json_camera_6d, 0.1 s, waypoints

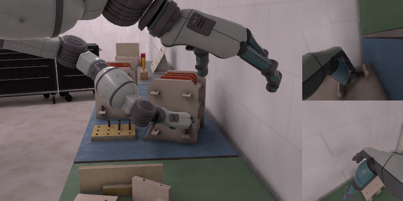R 160 -51 592, 45 54 71, 77 16 -61, 119, tips 21 -14 152, 34 129 154, 9 130 155. L 156 109 1366, 36 20 91, -93 7 36, 0, tips 21 -41 153, 25 -65 154, 9 -54 86. Base. Camera 565, -1 -96 -26
{"right": {"position": [0.160, -0.051, 0.592], "rotation": [0.450, -0.823, 0.348, 0.772, 0.162, -0.614], "gripper": 0.119, "thumb": [0.021, -0.014, 0.152], "index": [0.034, 0.129, 0.154], "middle": [0.009, 0.130, 0.155]}, "left": {"position": [0.156, 0.109, 1.366], "rotation": [-0.012, 0.977, -0.212, -0.932, 0.066, 0.355], "gripper": 0.000, "thumb": [0.021, -0.041, 0.153], "index": [0.025, -0.065, 0.154], "middle": [0.009, -0.054, 0.086]}, "base": [0.000, 0.000, 0.000]}

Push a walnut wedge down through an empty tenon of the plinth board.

{"right": {"position": [0.161, -0.050, 0.592], "rotation": [0.443, -0.824, 0.353, 0.779, 0.158, -0.607], "gripper": 0.119, "thumb": [0.021, -0.014, 0.152], "index": [0.034, 0.130, 0.154], "middle": [0.009, 0.130, 0.155]}, "left": {"position": [0.158, 0.111, 1.367], "rotation": [-0.007, 0.977, -0.213, -0.931, 0.071, 0.357], "gripper": 0.000, "thumb": [0.023, -0.053, 0.149], "index": [0.027, -0.054, 0.150], "middle": [0.009, -0.054, 0.083]}, "base": [0.000, 0.000, 0.000]}
